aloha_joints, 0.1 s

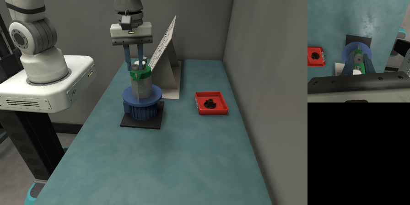R joints 13 8 127 0 45 -116, 433 -84 239, 0 -1 -100, -97 -24 0, 24. Torso joints 496. Base. Camera 581 -628 491, -14 81 -57, 99 15 -3
[0.220, 0.139, 2.216, -0.006, 0.782, -2.029, 0.21, 0.496, 0.000, 0.000, 0.000]

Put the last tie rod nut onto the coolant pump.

[0.217, 0.149, 2.220, -0.001, 0.766, -2.067, 0.00, 0.496, 0.000, 0.000, 0.000]
